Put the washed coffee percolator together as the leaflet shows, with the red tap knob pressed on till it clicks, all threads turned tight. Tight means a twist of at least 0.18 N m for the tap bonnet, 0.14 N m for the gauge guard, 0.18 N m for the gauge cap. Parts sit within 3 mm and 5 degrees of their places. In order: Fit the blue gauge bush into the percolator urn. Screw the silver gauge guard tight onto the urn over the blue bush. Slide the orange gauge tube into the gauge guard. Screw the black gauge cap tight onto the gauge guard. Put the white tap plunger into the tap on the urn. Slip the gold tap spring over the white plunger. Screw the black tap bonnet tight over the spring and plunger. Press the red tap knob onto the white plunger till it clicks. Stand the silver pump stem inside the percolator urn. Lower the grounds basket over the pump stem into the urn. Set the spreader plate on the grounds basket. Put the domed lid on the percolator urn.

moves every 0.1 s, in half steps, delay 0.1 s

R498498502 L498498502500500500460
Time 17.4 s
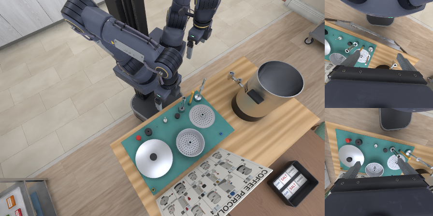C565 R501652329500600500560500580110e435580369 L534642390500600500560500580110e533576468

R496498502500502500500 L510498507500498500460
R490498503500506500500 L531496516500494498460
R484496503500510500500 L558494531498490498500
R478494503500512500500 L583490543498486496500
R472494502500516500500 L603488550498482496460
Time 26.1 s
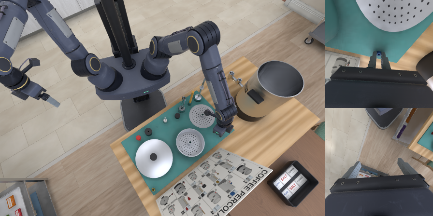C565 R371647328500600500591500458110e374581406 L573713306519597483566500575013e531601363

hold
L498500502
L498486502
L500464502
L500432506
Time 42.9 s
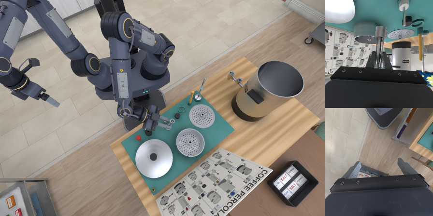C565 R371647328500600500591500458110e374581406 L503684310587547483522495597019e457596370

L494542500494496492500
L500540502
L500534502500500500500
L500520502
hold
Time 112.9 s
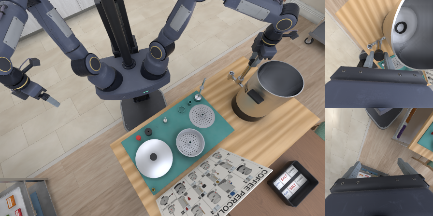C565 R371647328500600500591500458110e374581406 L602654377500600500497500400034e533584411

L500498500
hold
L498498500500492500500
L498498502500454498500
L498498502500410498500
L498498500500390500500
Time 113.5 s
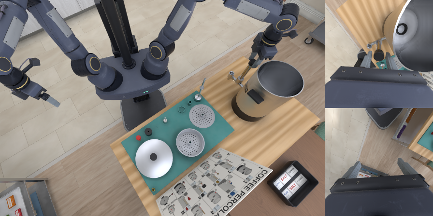C565 R371647328500600500591500458110e374581406 L603654377500600500512500401040e533584411

L498498500500388500500
L500500500500386500500
L498500500500388500500
L498498500500388500500
L498498502500386500500
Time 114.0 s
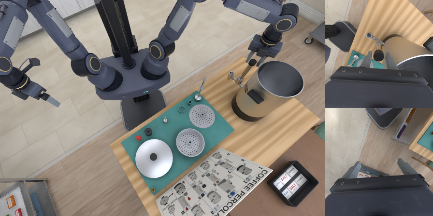C565 R371647328500600500591500458110e374581406 L603654377500600500592500461040e532584410

L498498502500384500500
L498498500500388500500
L498500500500388500500
L498500502500386500500
L500498502500384500500
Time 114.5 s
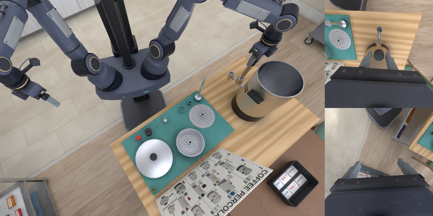C565 R371647328500600500591500458110e374581406 L602654377500600500579500562040e532583408

L500498500500386500500
L498500500498390500500
L498500502500388500500
L498498502500386500500
L498498500500388500500
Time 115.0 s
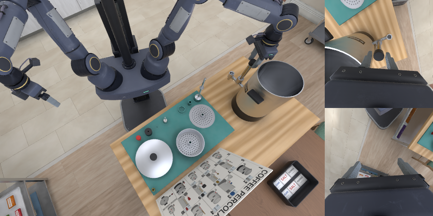C565 R371647328500600500591500458110e374581406 L603654377500600500482500598040e531583407

L498498500500388500500
L498498500500386500500
L498498500500386498500
L500498502500388498500e500500504
L498498502500388500500
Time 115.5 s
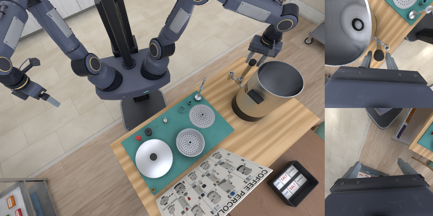C565 R371647328500600500591500458110e374581406 L602654377500600500405500532040e531583406

L498498502500396500500
L498500500500436500500
L498500502500476500500
hold
hold
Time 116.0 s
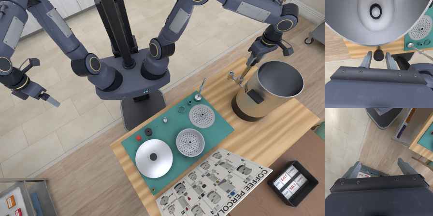C565 R371647328500600500591500458110e374581406 L602654377500600500408500462040e531583406

hold
hold
hold
L498498500
hold
hold
hold
L498498502500500500460
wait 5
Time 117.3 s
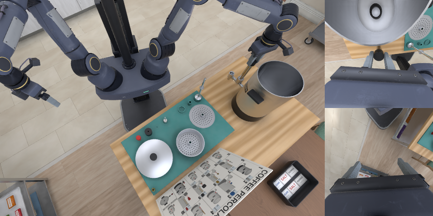C565 R371647328500600500591500458110e374581406 L602654377500600500408500462029e531583406

L498500500500526500500
L498500500500570500500
L498500500500602500500
L498500500498614500500
L498500500498614500500
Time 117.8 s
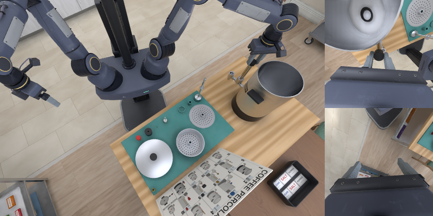C565 R371647328500600500591500458110e374581406 L602654377500600500400500506029e531583406

L498500500500612500500
L498500500500614500500
L498500502500616500500
L498500502500616500500
L498500500500612500500
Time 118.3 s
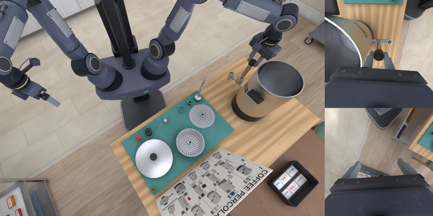C565 R371647328500600500591500458110e374581406 L602654377500600500458500591029e531583408

L498500500500612500500
L498500502500612500500
L498500502500612500500
L498500502500612500500
L498500502500614500500
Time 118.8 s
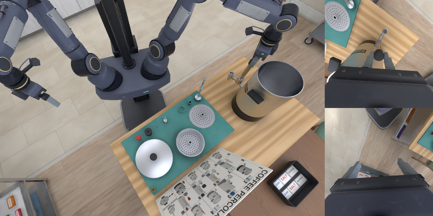C565 R371647328500600500591500458110e374581406 L602654377500600500550500587029e532583409

L498500502500612500500
L498500502500616500500
L498500500500612500500
L498500500500612500500
L498500500500614500500
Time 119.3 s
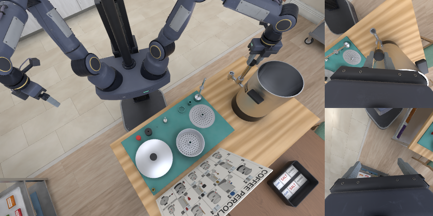C565 R371647328500600500591500458110e374581406 L602654377500600500599500488029e532584410

L498500502500612500500
L498500502500614500500
L498500500500614500500
L498500500500614500500
L498500500500590500500
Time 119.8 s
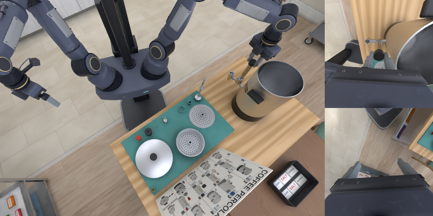C565 R371647328500600500591500458110e374581406 L602654377500600500537500407029e532584411

L498500500500544500500
hold
hold
L498498500500500500511
hold
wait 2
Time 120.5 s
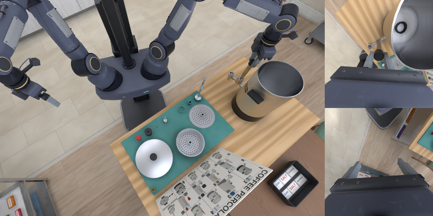C565 R371647328500600500591500458110e374581406 L602654377500600500497500400029e533584411

hold
hold
L500500502500492500500
L500500502500452500500
L498498502500410500500
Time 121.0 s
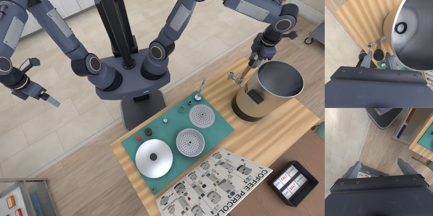C565 R371647328500600500591500458110e374581406 L602654377500600500504500400040e533584411

L498498502500392500500
L498498502500386500500
L498500500500386500500
L498500500500386500500
L498498500500386500500
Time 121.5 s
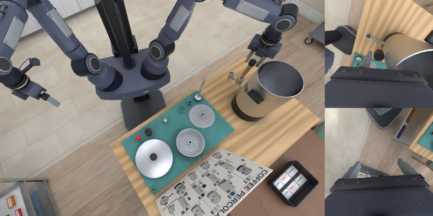C565 R371647328500600500591500458110e374581406 L602654377500600500588500452040e532584410

L498498502500386500500
L498498502500388500500
L498498502500388500500
L500498500500386500500
L500500500500384500500
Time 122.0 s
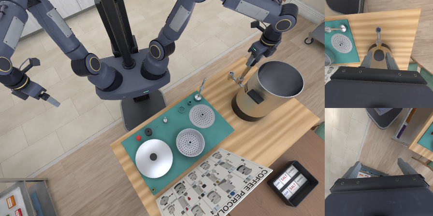C565 R371647328500600500591500458110e374581406 L602654377500600500585500553040e532583409

L498500500500384500500
L498498502500388500500
L498498502498386500500
L498500502498386500500
L498500500500384500500
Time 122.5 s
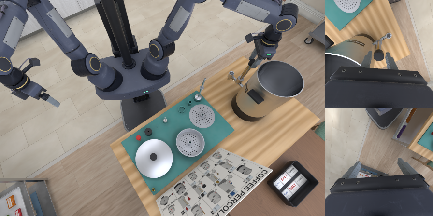C565 R371647328500600500591500458110e374581406 L602654377500600500494500600040e531583408

L498498500500386500500
L498498500500388500500
L498498502500388500500
L500498502500388500500
L500498502500388500500
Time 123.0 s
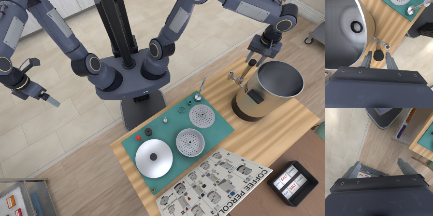C565 R371647328500600500591500458110e374581406 L602654377500600500409500542040e531583407

L498500500500386500500
L498498500500394500500
L498498502500432498500
hold
hold
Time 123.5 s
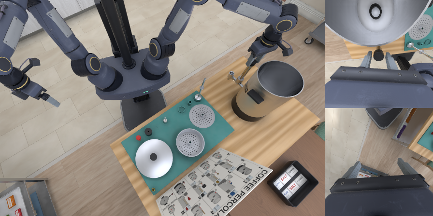C565 R371647328500600500591500458110e374581406 L602654377500600500408500461040e530583405

hold
L500498500500500500460
hold
L498500502
hold
hold
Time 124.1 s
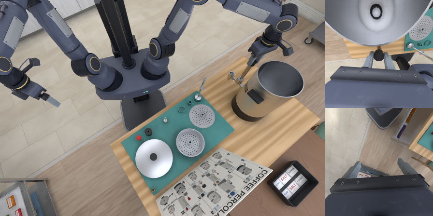C565 R371647328500600500591500458110e374581406 L602654377500600500408500461029e530583405

hold
L498500502500508500500
L498500502500548500500
L498500502500590500500
L498500502500610500500
L498500502500614500500
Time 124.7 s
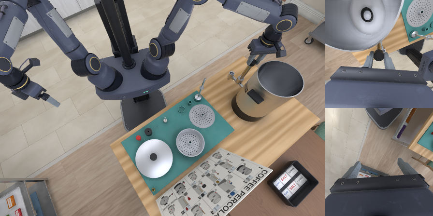C565 R371647328500600500591500458110e374581406 L602654377500600500400500505029e530583406

L498500502500614500500
L498500502500616500500
L500500502500614500500
L500500502500612500500
L500500502500612500500
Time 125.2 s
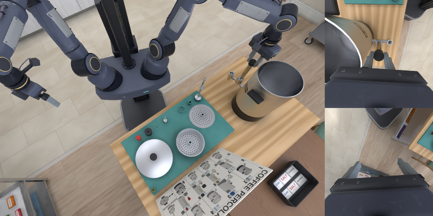C565 R371647328500600500591500458110e374581406 L602654377500600500456500590029e531583407

L500500502500616500500
L500500502500614500500
L500500502500614500500
L500500500500614500500
L500500500500616500500
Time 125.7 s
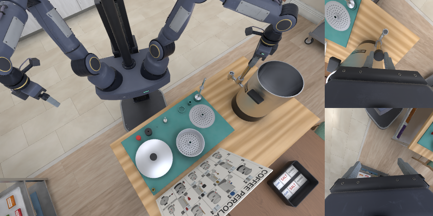C565 R371647328500600500591500458110e374581406 L602654377500600500548500588029e532583408

L500500500500612500500
L500500500500612500500
L500500500500612500500
L500500500500612500500
L500500500500612500500
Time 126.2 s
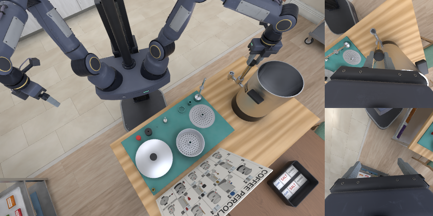C565 R371647328500600500591500458110e374581406 L602654377500600500600500499029e532584409

L498500500500616500500
L498500500500614500500
L498500500500612500500
L498500500500594500500
L498500500500572500500
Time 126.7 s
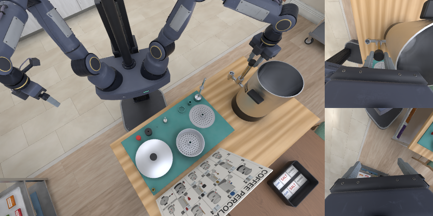C565 R371647328500600500591500458110e374581406 L603654377500600500541500409029e532584410

L498500500500546500500
L498500500500524500500
L498500500500514500500
L498500500500512500500
L498500500500512500500
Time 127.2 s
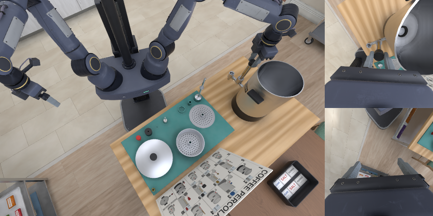C565 R371647328500600500591500458110e374581406 L602654377500600500511500401029e533584411

L498500500500512500500
L498500500500508500500
hold
hold
L498500500500502500511
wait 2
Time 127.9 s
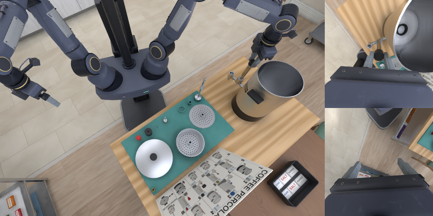C565 R371647328500600500591500458110e374581406 L602654377500600500505500400029e533584411

hold
hold
hold
hold
hold
L500476502
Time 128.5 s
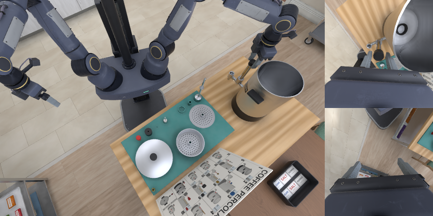C565 R371647328500600500591500458110e374581406 L602655377500600500505500400040e533584411

L498448500
L496416498
L486400495
L447436477498496504500
L405486457498494508500
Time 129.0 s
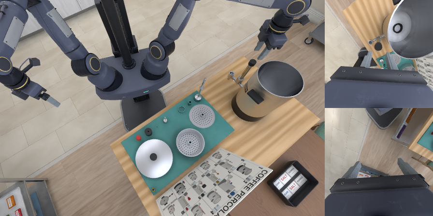C565 R371646328500600500591500458110e374581406 L600637376500600500505500400040e531583411

L387526449500492508500
L383544445500492508500
L385554445498492508500
L385556445499492510500
L385554447499490510500
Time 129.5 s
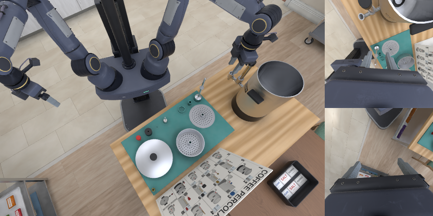C565 R371647328500600500591500458110e374581406 L570646362493600499513500401040e522580419

L385554445497490510500
L385554447496492508500
L383554447498492508500
L385552447498492508500
L385554445497492510500
